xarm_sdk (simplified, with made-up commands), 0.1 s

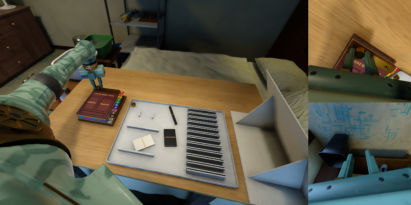R 23 -442 456, 10 -41 -91, 79 59 -18, 30. L 413 679 858, 0 1 -100, 74 -67 0, 24. Base. Head 39 46. Camera 133 51 1362, 54 44 -72, 63 -78 0
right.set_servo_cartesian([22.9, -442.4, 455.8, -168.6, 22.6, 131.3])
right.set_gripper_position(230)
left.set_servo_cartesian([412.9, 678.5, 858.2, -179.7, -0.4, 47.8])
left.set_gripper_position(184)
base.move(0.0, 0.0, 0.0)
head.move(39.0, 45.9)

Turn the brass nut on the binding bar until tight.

right.set_servo_cartesian([23.0, -442.5, 455.7, -168.6, 22.6, 131.3])
left.set_servo_cartesian([413.0, 678.7, 858.9, -179.7, -0.3, 24.3])
left.set_gripper_position(1)
head.move(38.9, 46.0)
